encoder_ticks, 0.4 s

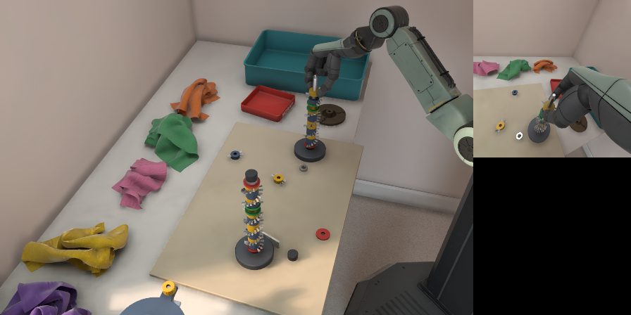R joints 88 2 120 17 -84 11, 198 -476 244, 35 2 -93, 4 -100 0, 13, tips 21 33 148, 21 76 149, 8 54 77, -13 52 68. Torso joints 755. Camera 879 333 960, -34 -65 -68, -86 50 -5
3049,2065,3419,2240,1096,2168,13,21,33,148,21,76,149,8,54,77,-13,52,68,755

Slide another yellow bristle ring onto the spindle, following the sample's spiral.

3050,2055,3405,2241,1121,2160,1,21,39,147,21,70,148,8,53,76,-13,52,69,755
